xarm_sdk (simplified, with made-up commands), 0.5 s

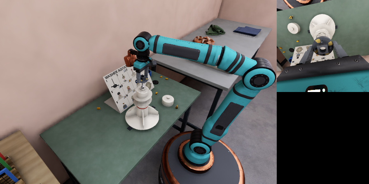R 476 110 354, 0 0 -100, 3 100 0, 65. Base. Camera 28 799 921, 44 -63 -64, -82 -57 0
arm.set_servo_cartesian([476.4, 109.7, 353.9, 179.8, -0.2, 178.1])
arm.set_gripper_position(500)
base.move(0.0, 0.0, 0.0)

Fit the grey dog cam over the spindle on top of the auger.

arm.set_servo_cartesian([477.0, 104.5, 341.2, 180.1, -0.2, 178.1])
arm.set_gripper_position(425)
